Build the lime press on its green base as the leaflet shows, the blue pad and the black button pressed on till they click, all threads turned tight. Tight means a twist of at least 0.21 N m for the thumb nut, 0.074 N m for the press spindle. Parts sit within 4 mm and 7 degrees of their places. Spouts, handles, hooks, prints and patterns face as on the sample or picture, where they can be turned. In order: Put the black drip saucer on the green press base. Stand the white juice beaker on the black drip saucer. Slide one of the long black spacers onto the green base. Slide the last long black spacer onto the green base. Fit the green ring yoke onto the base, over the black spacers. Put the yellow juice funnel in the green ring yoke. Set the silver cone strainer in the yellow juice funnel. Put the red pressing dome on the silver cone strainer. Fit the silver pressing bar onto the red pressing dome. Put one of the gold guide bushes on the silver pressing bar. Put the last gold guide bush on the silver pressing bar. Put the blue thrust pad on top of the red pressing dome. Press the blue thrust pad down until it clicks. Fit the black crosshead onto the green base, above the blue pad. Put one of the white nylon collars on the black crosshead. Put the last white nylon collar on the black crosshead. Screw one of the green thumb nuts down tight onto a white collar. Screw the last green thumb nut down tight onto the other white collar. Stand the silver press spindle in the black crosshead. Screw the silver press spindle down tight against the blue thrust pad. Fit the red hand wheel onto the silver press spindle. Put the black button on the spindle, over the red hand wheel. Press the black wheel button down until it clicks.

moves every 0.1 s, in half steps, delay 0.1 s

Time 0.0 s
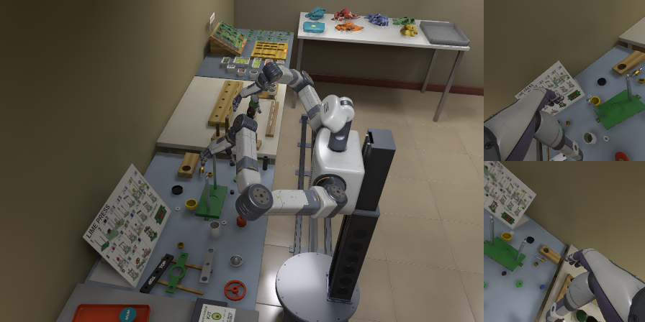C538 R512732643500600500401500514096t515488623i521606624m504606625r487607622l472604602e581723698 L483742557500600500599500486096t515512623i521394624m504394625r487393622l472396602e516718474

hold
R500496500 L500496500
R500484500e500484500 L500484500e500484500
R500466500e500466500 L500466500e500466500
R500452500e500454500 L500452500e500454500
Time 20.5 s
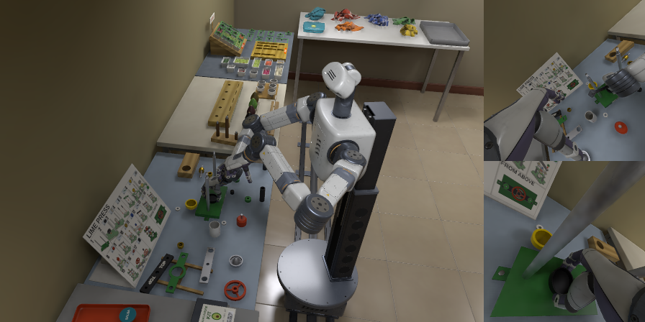C538 R472824590499600499412500548049t515515624i523579625m506579625r490543556l478542551e521764657 L500746537500600500597500476096t515512623i523394624m506394625r490460566l478461560e561714458

R500490502e496490503
R500488502e494488503
hold
hold
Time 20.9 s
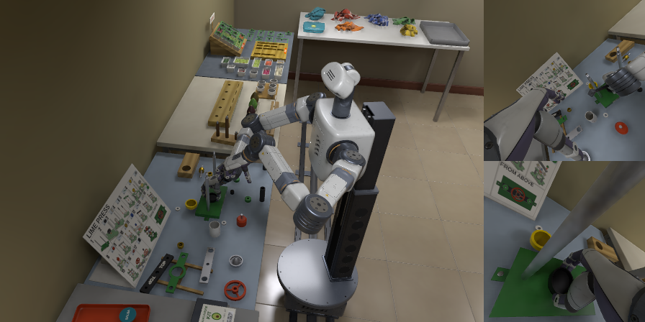C538 R471823591500600499412500548049t515515624i524579625m506579625r490543556l478542551e521763657 L499747537500600500597500476096t515512623i523394624m506394625r490460566l478461560e561714458

hold
R500506502
R500510504
R500514504
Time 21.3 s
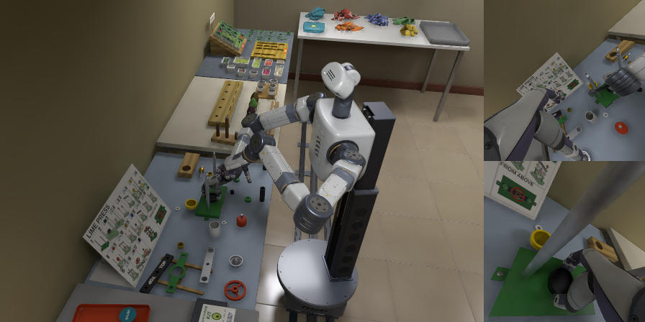C538 R472823591500600499412500548049t515515624i524579625m506579625r490543556l478542551e521763658 L499746537500600500597500476096t515512623i523394624m506394625r490460566l478461560e561714458

R500512502
R500510500
hold
hold
R500496500
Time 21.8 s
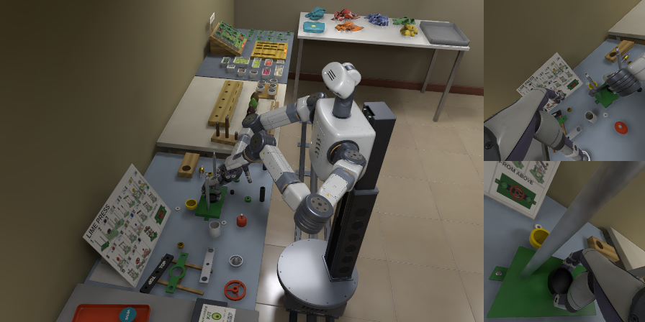C538 R471824591499600499412500548049t515515624i523579625m506579625r490543556l478542551e521763658 L500746537500600500597500476096t515512623i523394624m506394625r490460566l478461560e561714458

R500486500
R498484500
hold
hold
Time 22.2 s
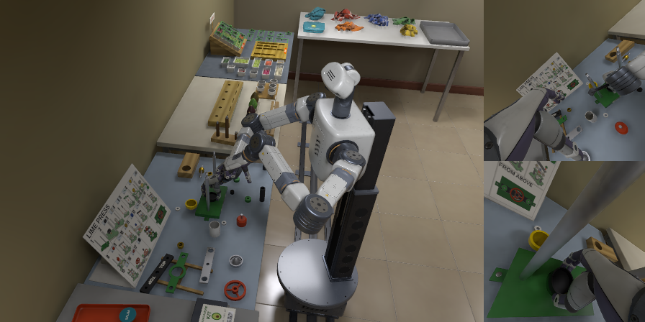C538 R471822591500600499412500548049t515515624i524579625m506579625r490543556l478542551e521763658 L499747537500600500597500476096t515512623i523394624m506394625r490460566l478461560e561714458

hold
R500508500
R500516500
R502518500
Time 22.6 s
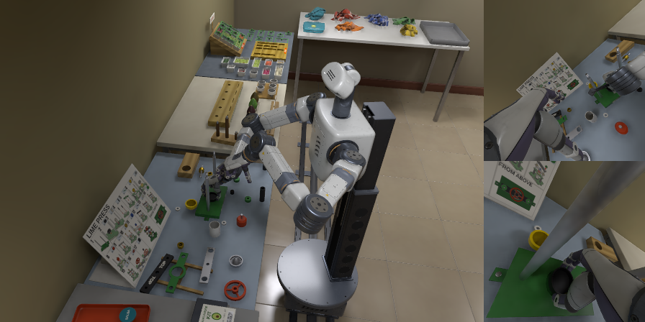C538 R471823591500600499412500548049t515515624i524579625m506579625r490543556l478542551e521763658 L499746537500600500597500476096t515512623i523394624m506394625r490460566l478461560e561714458

R500514500
hold
R500510500
hold
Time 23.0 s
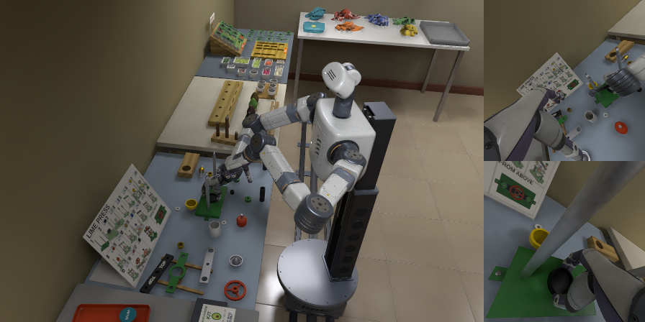C538 R471824591499600499412500548049t515515624i523579625m506579625r490543556l478542551e521764658 L500746537499600500597500476096t515512623i523394624m506394625r490460566l478461560e561714458

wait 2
R500498500
R500486500
R498486500
R500492500
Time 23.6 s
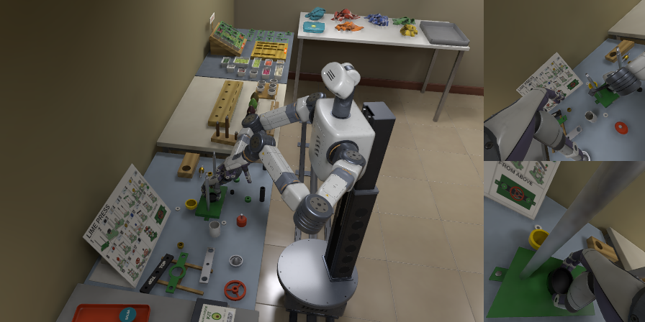C538 R471822591500600499412500548049t515515624i523579625m506579625r490543556l478542551e521764658 L499747537500600500597500476096t515512623i523394624m506394625r490460566l478461560e561714458

hold
hold
R500504500
R500510500
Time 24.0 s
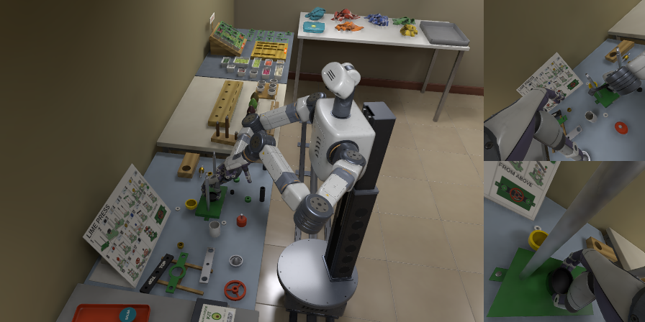C538 R472822591500600499412500548049t515515624i523579625m506579625r490543556l478542551e521763658 L500746537500600500597500476096t515512623i523394624m506394625r490460566l478461560e561714458

R500512500498498500500
R500512500
hold
hold
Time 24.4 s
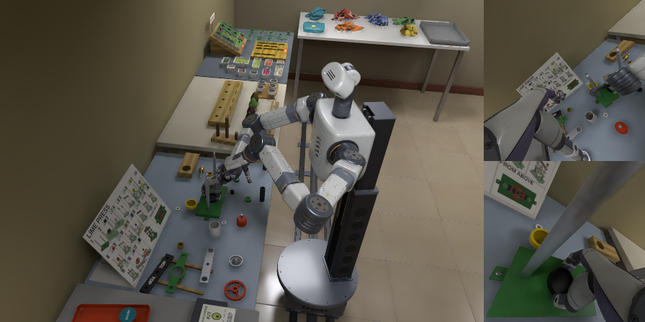C538 R471824591500600498412501547049t515515624i523579625m506579625r490543556l478542551e521764658 L500746537500600500597500476096t515512623i523394624m506394625r490460566l478461560e561714458

hold
R500504498
R500504496
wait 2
Rt500520497i500491499m500492499r500501500
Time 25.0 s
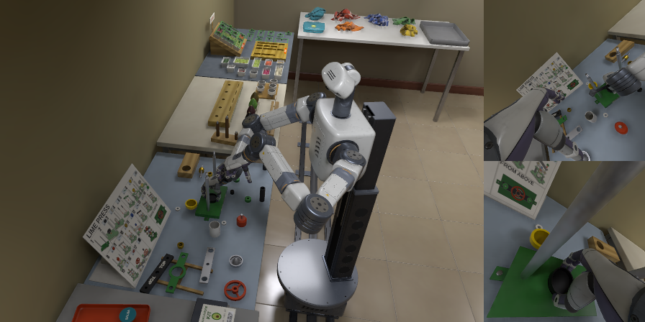C538 R471824591499600499412500547049t515515624i523579625m506579625r490543556l478542551e521764658 L500746537500600500597500476096t515512623i523394624m506394625r490460566l478461560e561714458

hold
Rt500515498i500493499m500494499
R502502500t501505500i499498500m500498500r500499500
R502500500t501499500i499501500m500501500
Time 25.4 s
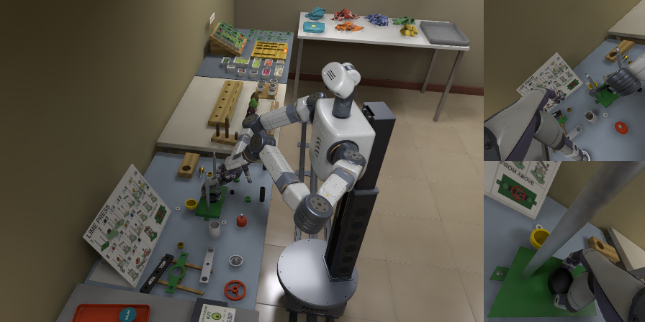C538 R471824591499600499412500547049t514515624i524579625m506579625r490543556l478542551e521764658 L500746537500600500597500476096t515512623i523394624m506394625r490460566l478461560e561714458

Rt501497500i499503500m500503500
Rt501495500i500505500m500505500
Rt500491500i500509500m500510500r500499504l500499503
Rt500493500i500506500m501511500
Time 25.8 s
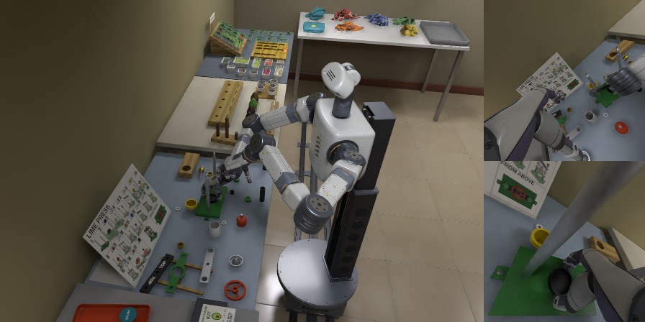C538 R472824591500600498412501547057t515510624i523583625m506583625r490542556l478542551e521764658 L500746537500600500597500476096t515512623i523394624m506394625r490460566l478461560e561714458

Rm501509500r500499507l501498506
Rt500499500m501506500r500499505l500499503
R500496500r500499505e496492500 L498504500t500495501i501508501m500506500
R500468498m500501500r500500502l500500502e490480501 L490526501t500488501i501515501m500512500
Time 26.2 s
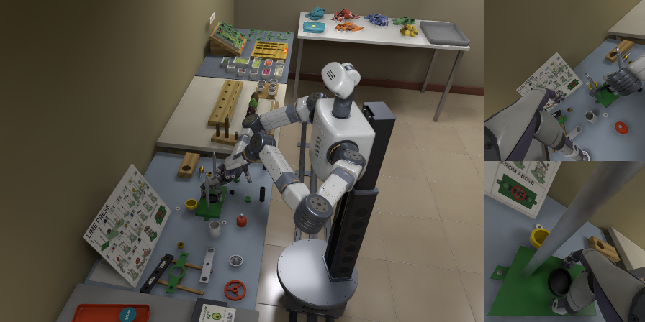C538 R472824591500600498412501547071t515505624i523588625m507593625r490540563l478539556e521764658 L499746537500600500597500476096t515512623i523395624m506394625r490460566l478461560e561714458

R499436492m500497500r500500502e486472500 L481552504502502498500t500488501m500512500
R501412478m500495500e481466490 L475576505t500494500i500504500m500505500
R504400466l501500502e477462475 L469590504500504500500t500495500i500501500m500505500
R505394458e476458467 L467596504t500492501i499504500r500500499l500500499
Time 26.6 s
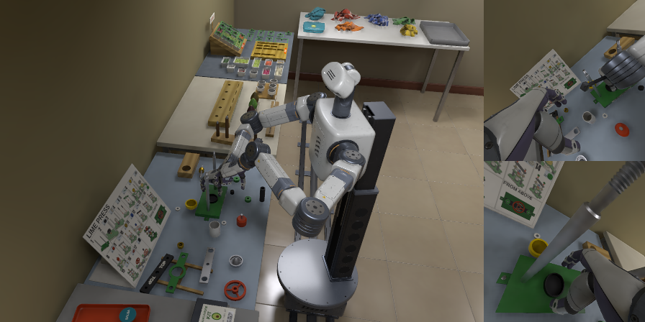C538 R472810588500600498412501547069t515505624i523588625m507590625r490540566l478539558e519759658 L495758538501600500597499475078t515500624i524408625m506406625r490460566l478461560e559718458

R505394460e476454463 L467596504500504502500t500497500i500502500r500499500l501500500
R504394464e478452465 L467594506t500491500i500504500m500504500r500500499l501500499
R507390473e477436475 L469596506500504500500t500502500i500498500m500501500r500500501l501500500
R511392489498496498500e478412501 L469596506t500503500
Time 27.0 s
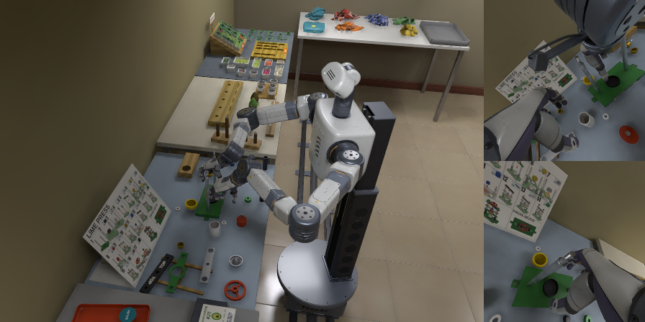C538 R473787580500600498412501547069t515505624i523588625m507589625r490540566l479539559e514749651 L488779539500600500596500472067t515493625i524412625m506410625r490460565l479461559e556727460

R513390510496494498500e482392528 L467596506502502500500
R518396534494492497500e493384554 L469594506502502502500m500499500
R522402553495490495500e507386573 L469592506500504502500
R522412569495488495500e521396587 L475578505
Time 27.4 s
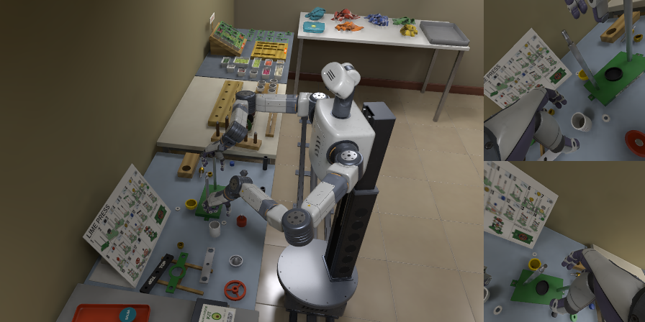C538 R476765583501600495409503542069t515505624i523588625m507589625r490540566l479539559e510729655 L482799540501600501595500470072t515497625i524409625m506410625r490460566l479461559e552736464

R523422577493486493500e534416597 L479558503500502500500
R526430586493486493500e543448604 L490534503
R525436592493486493500e549476605
R524440596493486493500e554490599 L500500500
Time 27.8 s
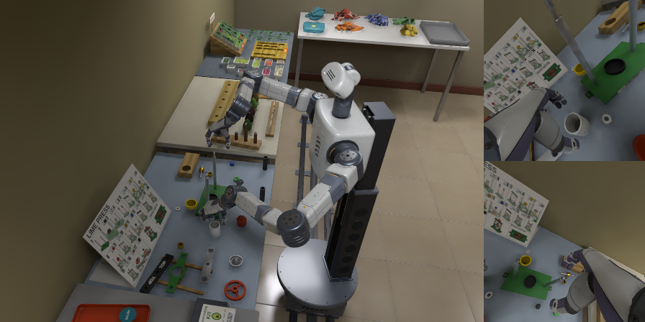C538 R482749600506599491406508533069t515505624i523588625m507589625r490540566l479539559e517711675 L478810541501600501595499468073t515497625i524409625m506410625r490460566l479461559e550742468

R524442596493486493500e559494592
R524442596493486493500e566496589
R524446596495486493500e567502581
R526452598497484496500e573504578
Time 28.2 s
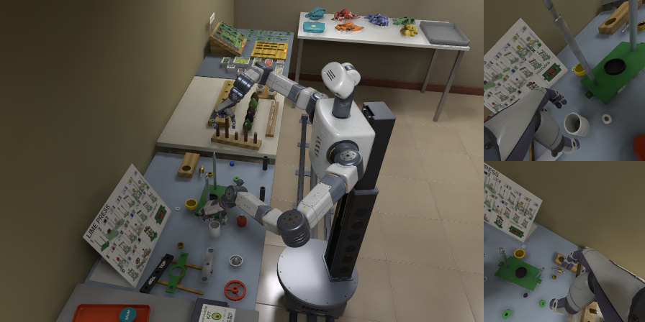C538 R487736620511598486404514523069t515505624i523588625m507589625r490540566l479539559e529710695 L478809541501600501595500469073t515497625i524409625m506410625r490460566l479461559e550742468

R530462602499480496500e579508574
R535474605498478498500
R537486603500476500500
R539502604504474502500
